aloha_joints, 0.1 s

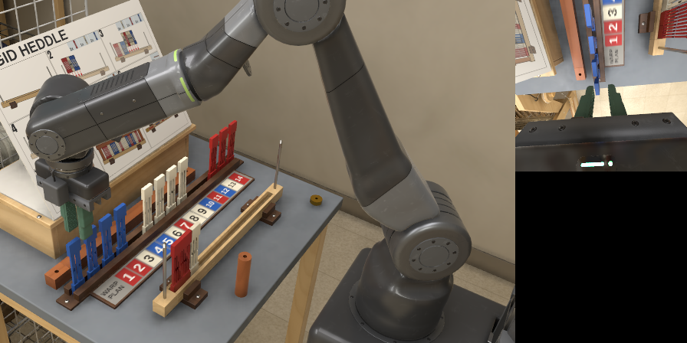R joints -33 41 76 0 63 -56, 551 243 156, 0 0 -100, -100 1 0, 22. Torso joints 503. Base. Camera -11 744 801, 36 -73 -58, -86 -50 9
[-0.578, 0.717, 1.328, 0.002, 1.097, -0.984, 0.20, 0.503, 0.000, 0.000, 0.000]

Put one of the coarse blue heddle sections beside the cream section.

[-0.580, 0.766, 1.315, 0.002, 1.056, -0.981, 0.20, 0.503, 0.000, 0.000, 0.000]
